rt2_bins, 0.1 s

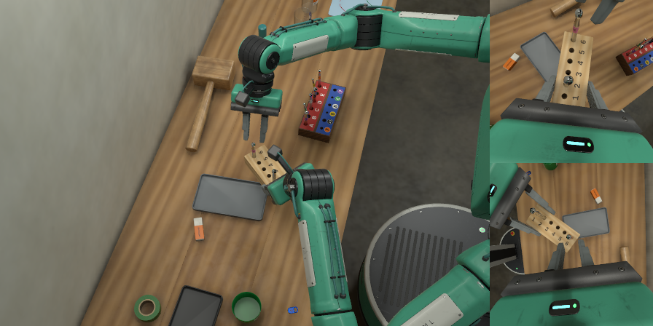R 647 73 215, -4 42 -91, 100 8 0, 28. L 570 145 149, 45 -38 -81, -65 -76 0, 60. Camera 409 748 1311, 19 -47 -86, -96 -29 -5

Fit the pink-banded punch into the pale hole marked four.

0 127 133 120 128 128 128 189 128 128 128 128 128 128 140
